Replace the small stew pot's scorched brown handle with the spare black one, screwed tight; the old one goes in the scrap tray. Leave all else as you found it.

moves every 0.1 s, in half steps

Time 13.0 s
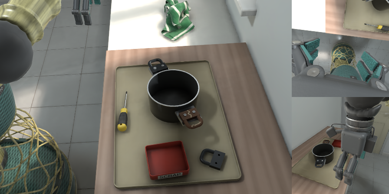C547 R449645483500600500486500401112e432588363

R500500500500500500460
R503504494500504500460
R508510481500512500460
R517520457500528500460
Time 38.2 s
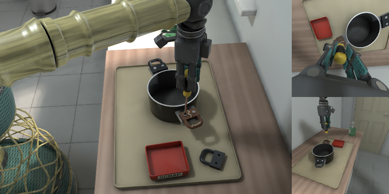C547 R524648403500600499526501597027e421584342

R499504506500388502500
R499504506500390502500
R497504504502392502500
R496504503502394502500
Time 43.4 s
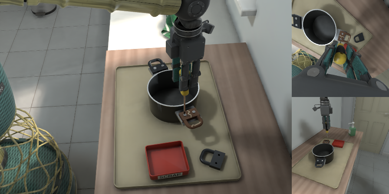C547 R522647403499600500540500408027e409561375

R500510500500442500500
R500504500500406500500
R504504497502390502500e516530437
R504504497502388502500
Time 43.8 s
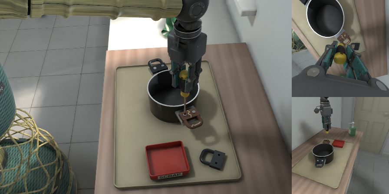C547 R522648402500600499585499447027e411565365

R504504499502388502500
R504504501502386502500
R504504501502386502500
R502504502502388502500
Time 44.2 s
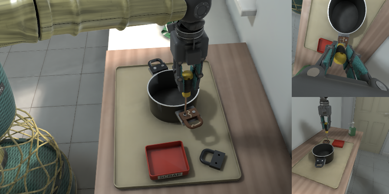C547 R523648402500600499596500529027e415572353

R503504504502388502500
R503504504500386502500
R503504504500388502500e518536467
R501504506502388502500
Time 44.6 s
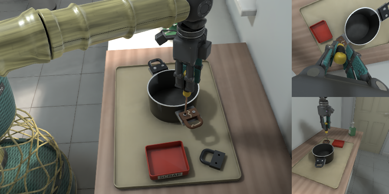C547 R524648403500600499542501591027e419580345

R501504506502388502500
R501504504502386502500
R499504504502388502500
R499504504502392502500
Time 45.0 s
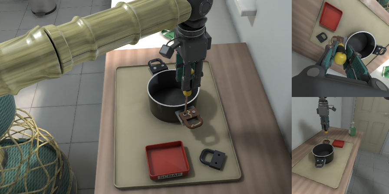C547 R524648404500600499460501592027e423588340

R497504504502394502500
R497504504502394502500
R497504504502416502500
R498504502502444502500
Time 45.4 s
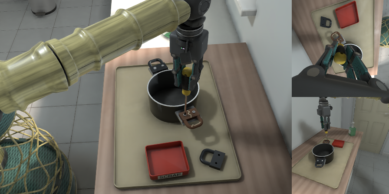C547 R524648404501600499409501541027e425594335

R498504502502460502500
R498504502502464502500
R498504502502464502500
R498504502500466502500
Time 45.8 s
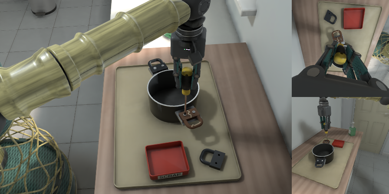C547 R523648404501600500401501514027e426597334

R498504502500466502500
R498504502500464502500
R498504500500464502500
R498504500502464502500
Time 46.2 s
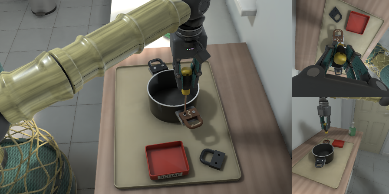C547 R523648404500600500401500487027e427599333

R498504500500464502500
R498504502500464502500
R498504502500456502500
R496504501500430502500
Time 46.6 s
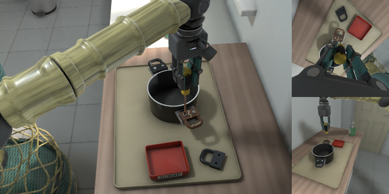C547 R523648404500600500409500459027e427601332

R496502499500410500500
R498494498500422502500
R500488500502458502500
R500488502500522500500
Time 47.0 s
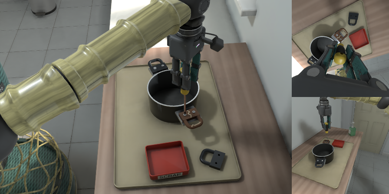C547 R522647404499600500441500419027e428605330

R500494502500576500500
R503498504500602500500
R504500501500606500500
R504498501500606498500
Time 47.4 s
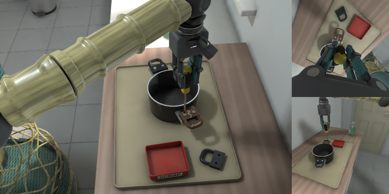C547 R523646404499600500404499474027e427600333

R502498502500608498500
R502498502500608500500e486464518
R504498499500608500500
R504498497500608500500
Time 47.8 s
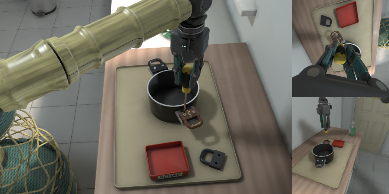C547 R524646404499600500415499552027e424593337

R502498498500606498500
R501498496500606498500
R499498496500608500500
R499498496500608500500
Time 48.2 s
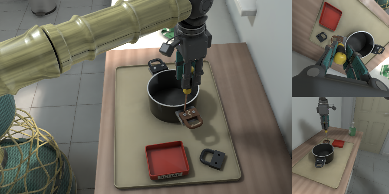C547 R524646403500600500480500598027e422586341

R499498496500608500500
R498498498500612498500
R497498496500614498500e480460535
R498498498500612500500
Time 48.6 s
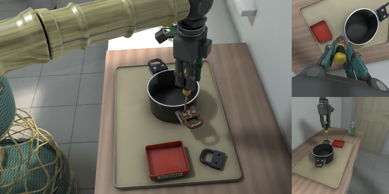C547 R524646403500600500559500581027e418578347

R496498499500612500500
R496498499500612500500
R496498499500614500500
R494498501500612500500e481460553
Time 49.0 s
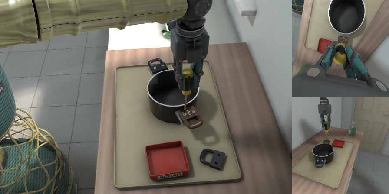C547 R523646402500600501600500509027e414571355

R494498501500614500500
R494498503498616500500
R496498503498596500500
R500498502500548500500
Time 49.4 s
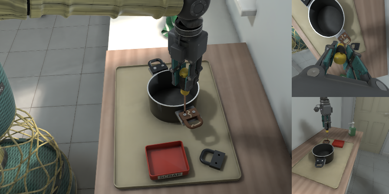C547 R522646403500600500575500434027e410563367

R500498500500512500500
hold
hold
hold
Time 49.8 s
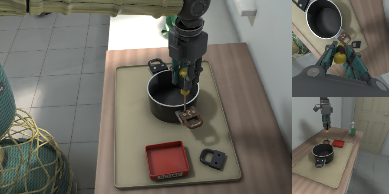C547 R522646403499600500571500430027e410563368

hold
R496502501
R492504501e496502486
Re498502486
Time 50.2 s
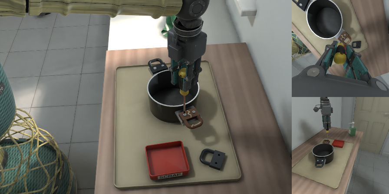C547 R522647403500600500571500430027e410563367

R498502500
R500508502500492500500e505510479
R500514502500478500500e508518469
R501510496500442500500
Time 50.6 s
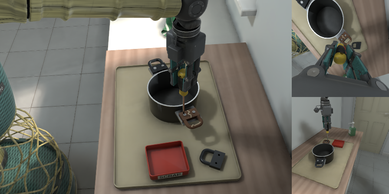C547 R521647403500600500576500435027e411565363

R503510494500406500500
R505512493500390502500
R507510495500386502500
R508510497500386500500
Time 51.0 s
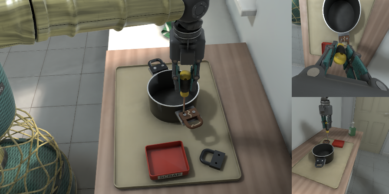C547 R522647402500600500600500506027e414572352

R508510499500386500500
R508510501502386502500
R508510503502388502500
R509510505502388500500
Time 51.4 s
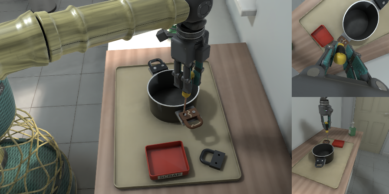C547 R524647401500600499562501579027e419581344

R507510505502390500500
R505510505502398502500
R505510505500404502500e514528486
R503510508500406502500e509516495
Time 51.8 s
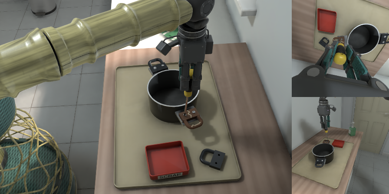C547 R525647402500600499489501599027e422588339

R501510510502400502500e511520491
R501510508502394502500
R501510506500390502500
R499510506500392502500
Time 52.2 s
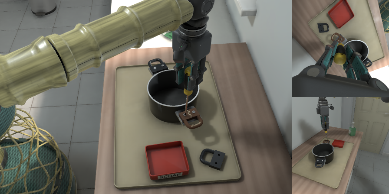C547 R525647404500600500423500563027e425593337

R497510508500392500500
R497510506500390500500
R497510504500392502500
R495510505500392502500
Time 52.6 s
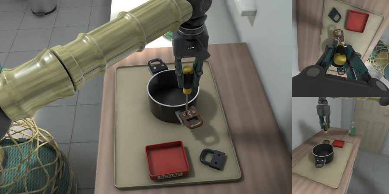C547 R524647405500600499401500488027e427599334

R494508503502392500500
R494508501502394500500
R494500499500416502500
R496484501498448500500
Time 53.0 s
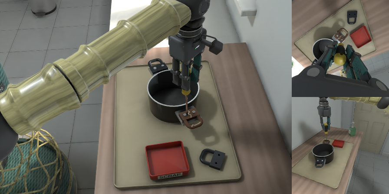C547 R523648405500600500435500424027e429605331

R501484504500510500500
R504494501500572500500
R506500499500602500500
R506498501500606500500
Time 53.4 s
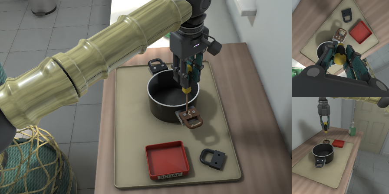C547 R523646405500600500412500453027e428602333

R506498501500606500500
R506500497500608498500
R505498493500608498500
R503498494502608500500
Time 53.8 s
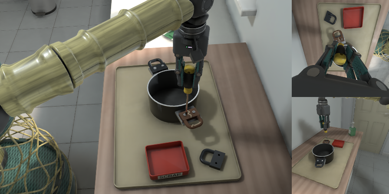C547 R525646404500600500405500532027e426596336

R503498494500608500500
R501500494500608500500
R499498494500606498500
R497498494500600498500e487476510
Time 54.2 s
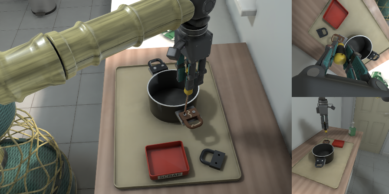C547 R525646403500600500458500591027e423590339

R497498494500596500500
R497500494500594500500
R495498495500600500500
R492498497500604500500
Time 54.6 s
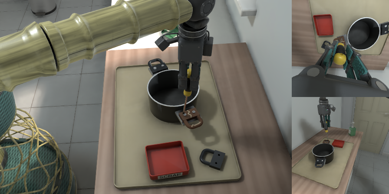C547 R525646402500600500530500595027e420584342

R492498499500606500500
R494498499500608500500
R492498501500610500500
R492498503500612500500
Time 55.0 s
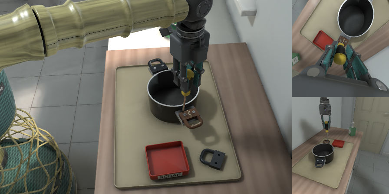C547 R523646401500600500590500544027e416576347

R492498503500612500500
R495498505500612498500
R495498505498616500500
R495498507500616500500e480460565
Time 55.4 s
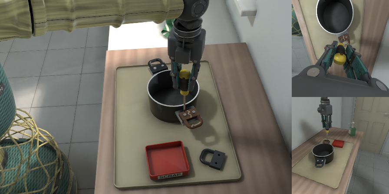C547 R522646402500600500592500460027e412568357

R497498506500582500500
R498496502500534500500
hold
R500502498500500500500
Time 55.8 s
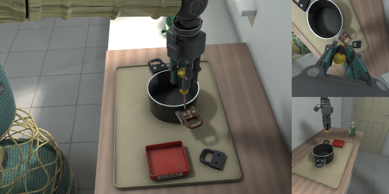C547 R521646403500600500571500429027e410564363

hold
hold
R499500496
R497502490
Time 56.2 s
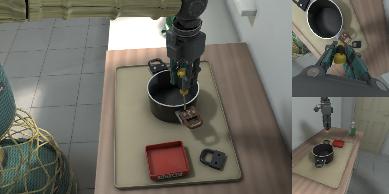C547 R521646402500600500571500430027e410564363

hold
R500500498
R502506500500492500500
R502512500500476500500
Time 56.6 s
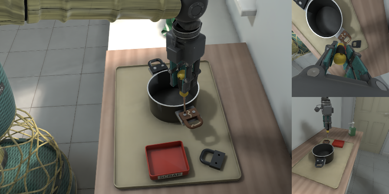C547 R521647402500600500573500431027e410565362

R503510496500440500500
R505506495500406500500
R510506497500390502500
R510506499500386502500
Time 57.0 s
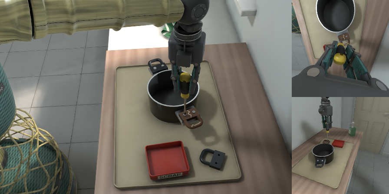C547 R522648400500600500599500486027e413571353

R510504503500386502500
R509504507500386502500
R507504507500388502500
R503504510502390502500
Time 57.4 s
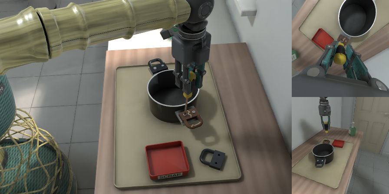C547 R525648401500600499576501565027e418580346

R501504508502390502500
R501504508502390502500
R499504508500390502500
R497504508500392502500
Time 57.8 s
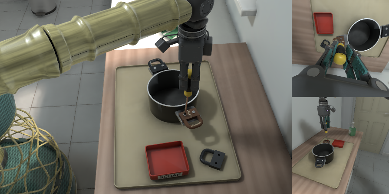C547 R525648403501600499504501600027e422587340

R497504506502392502500
R495504505503390504500
R494504503501390504500
R494504503501390504500
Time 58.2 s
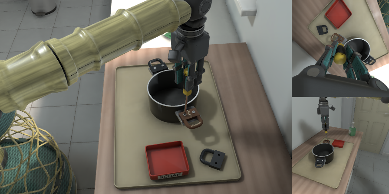C547 R524648404501600500430501571027e425594335

R494504503500392502500
R496504501500392502500
R496504499500392502500
R498504498498394502500
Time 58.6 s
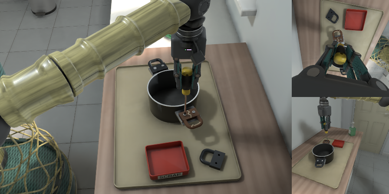C547 R523648404501600500400501498027e427601332

R498504498498396502500
R500504498498396502500
R500504498498402500500
R500504500500438500500
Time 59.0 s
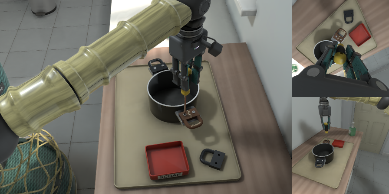C547 R523648404500600500429500429027e429606330

R500504500
hold
hold
R500496500500482500500
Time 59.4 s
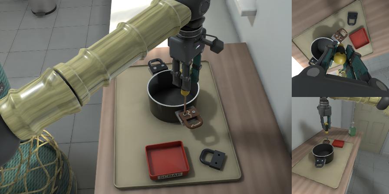C547 R523648404500600500436500423027e429607330

R500488500500472500500
R500488502500518500500
R500494502500572500500
R502498502500598500500
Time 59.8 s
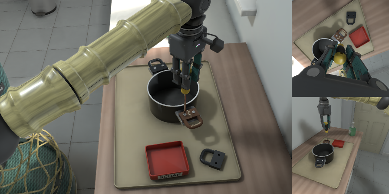C547 R523646404500600500426500433027e429605331

R502498500500602498500
R500498500500604498500
R500496500500606500500
R500498500500606500500
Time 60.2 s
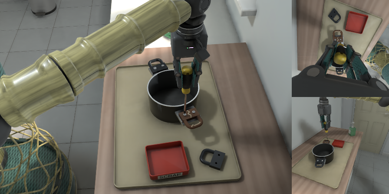C547 R523646403500600500400500505027e427600333

R502500500502608500500
R500500500502608498500
R500498498500608500500
R500498500500608500500e484462520
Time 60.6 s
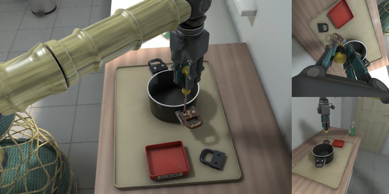C547 R523646403500600500435500576027e424594335

R500498500500608500500
R498498498500608498500
R500498498500606498500
R500498498500608500500
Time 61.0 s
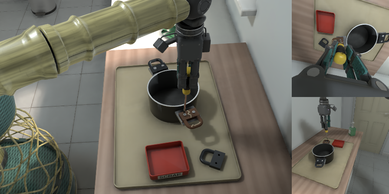C547 R523646403500600500511500599027e421586340

R498498500500610500500
R498498500500610500500
R498498498500612500500
R498498500500612498500
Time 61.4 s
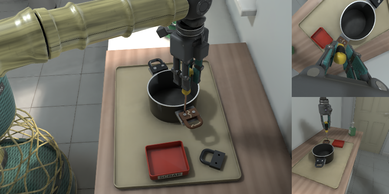C547 R523646403500600500581500559027e418578346

R496498501500612498500e479458543
R496498501500614500500
R498498500500614500500
R500498502500614500500
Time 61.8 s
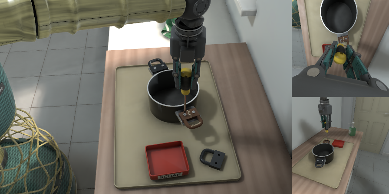C547 R523646403500600500597500477027e413570356

R498498502500606500500
R498496502500564498500
hold
R500500498500502500500
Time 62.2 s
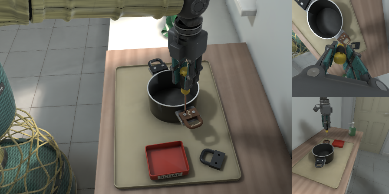C547 R523646403500600500574500433027e411566362

hold
hold
hold
R498506500500492500500
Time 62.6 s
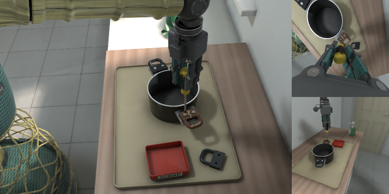C547 R523646403500600500574500433027e411566362

R498514498500476500500
R500512498500440500500
R500504500500406502500
R502504498500390502500
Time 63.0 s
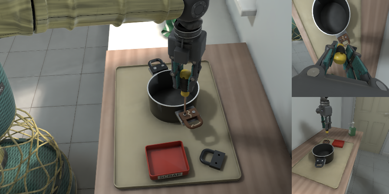C547 R522648403500600499595499470027e413569356

R502504498502388502500
R502504500502388502500e518538455
R502504502500386502500
R502504502500386502500
